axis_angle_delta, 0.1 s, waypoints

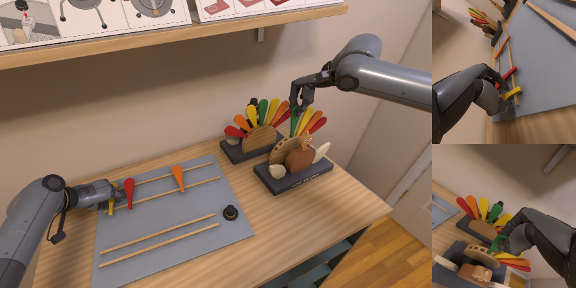R 654 -300 242, 3 12 -99, 100 6 4, 3, tips 17 34 124, 24 53 125, 6 54 124, -14 43 56. L 695 332 31, 40 0 -92, -28 95 -12, 14, tips 17 -25 123, 25 -67 125, 6 -44 75, -13 -40 67. Camera 195 109 592, 73 -22 -64, -33 -94 -5

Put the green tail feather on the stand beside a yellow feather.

right position: 0.0 0.0 -0.7; rotation: -0.48 -0.73 0.49 0.4; gripper: 0.0; thumb: 0.3 1.4 -0.5; index: -0.1 -0.9 -0.3; middle: 0.0 -0.4 -0.2; ring: 0.0 0.0 0.0
left position: 0.0 0.0 -0.3; rotation: 0.28 -0.35 0.89 0.6; gripper: 1.4; thumb: 0.0 0.0 0.0; index: 0.0 0.0 0.0; middle: 0.0 0.0 0.0; ring: 0.0 0.0 0.0
